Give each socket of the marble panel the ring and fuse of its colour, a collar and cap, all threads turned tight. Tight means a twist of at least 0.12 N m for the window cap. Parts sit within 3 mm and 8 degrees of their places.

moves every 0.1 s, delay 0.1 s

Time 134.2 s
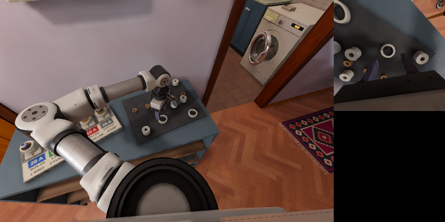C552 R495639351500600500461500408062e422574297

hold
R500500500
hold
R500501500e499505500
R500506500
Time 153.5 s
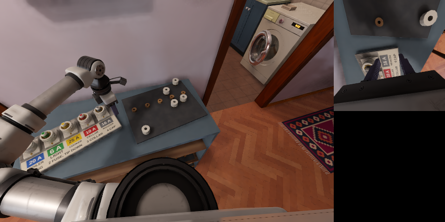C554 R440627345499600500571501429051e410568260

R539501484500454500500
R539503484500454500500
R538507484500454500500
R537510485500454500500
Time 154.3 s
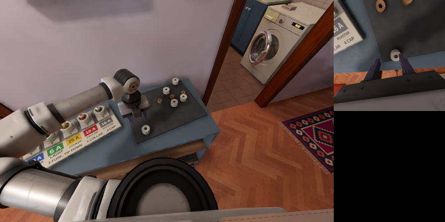C554 R470632333500600500587500549051e411565265

R511512495500475500500
R507508497500484500500
R503504499500492500500
R501501500
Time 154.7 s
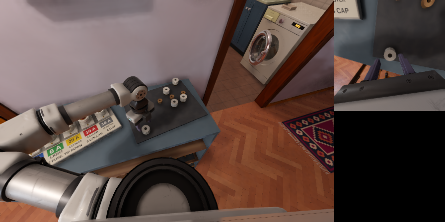C554 R475637331500600500564500577051e412565267

hold
hold
R500505500
R500511500
R501515501
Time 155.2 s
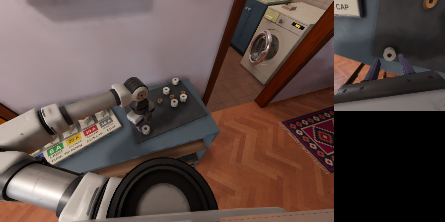C554 R476638330500600500561500579051e412566268

R501515500
R500514500
R499514500
R500513500
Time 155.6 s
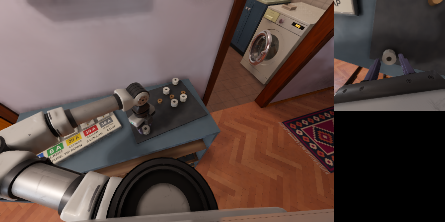C554 R476644330500600500561500579051e412569269

R500511500
hold
hold
R500500500
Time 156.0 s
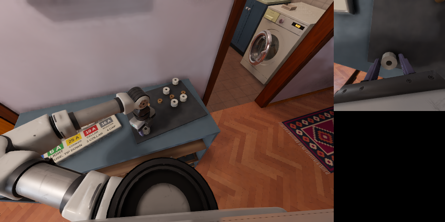C554 R476649331500600500561500579051e412571269

hold
R500500500500500500480
hold
hold
hold
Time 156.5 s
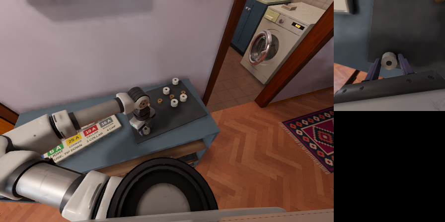C554 R476649331500600500561500579041e412571269

hold
hold
R500500500500500500491
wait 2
R500492500500496500500
R500481500500492500500
R499465500500487500500e500486494
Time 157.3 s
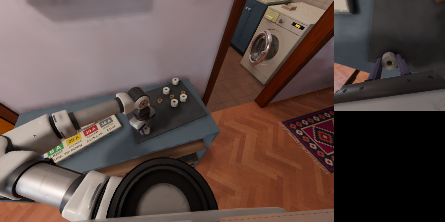C554 R476648331500600500560500580039e412571269

R496454499500482500500
R482454497500476500500
R466461494500472500500
R452475491500470500500
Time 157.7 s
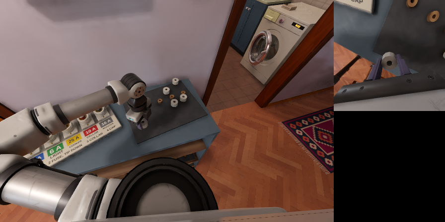C554 R473631330500600500538500593039e412563264

R445488490500469500500
R442497489500469500500e501500458
R442500489500470500500e502502462
R442501489500470501500e503501467
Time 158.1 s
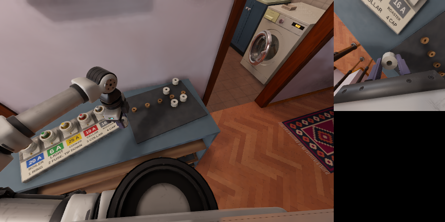C554 R454624327501600500500500600039e411559245

R442500489500470501500e504500472
R441500489499470501500
R441500489500470500500
R442500490500470500500
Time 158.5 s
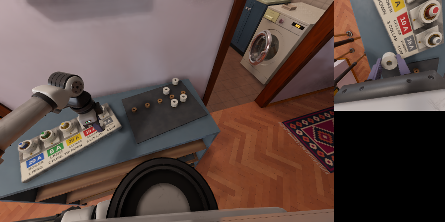C554 R427625322500600500454500589039e412560233

R442500489500470501500
R442500489499470501500
R442500489500470501500
R442500490500470501500
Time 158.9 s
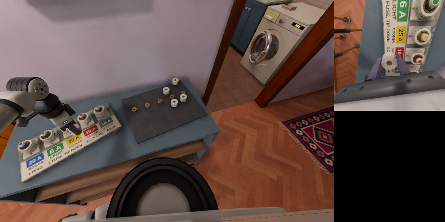C554 R406625318501600500424501565039e413559228

R442500490500470501500e498505504
R442500490500470501500
R442501489500470501500
R442500490500470501500
